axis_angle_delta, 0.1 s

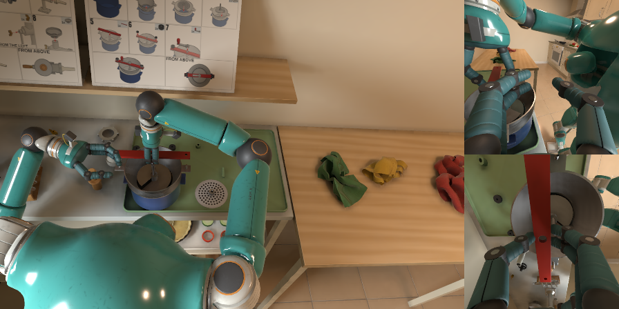R 421 73 191, 7 5 -100, -97 -23 -8, 21, tips 0 -18 145, 12 20 147, -12 20 146. L 305 151 246, -11 -99 -7, -99 10 4, 34, tips 0 26 146, 12 -25 147, -12 -25 147. Base. Camera -162 -180 1033, 61 1 -79, 18 -98 13

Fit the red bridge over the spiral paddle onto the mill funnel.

right position: -1.6 -0.4 -0.4; rotation: 0.09 0.79 0.61 0.3; gripper: 0.6; thumb: 0.0 1.5 -0.7; index: 0.0 -1.4 -0.5; middle: 0.0 -1.3 -0.4
left position: 0.0 0.0 0.0; gripper: 3.3; thumb: 0.0 0.0 0.0; index: 0.0 0.0 0.0; middle: 0.0 0.0 0.0
base: 0.0 0.0 0.0
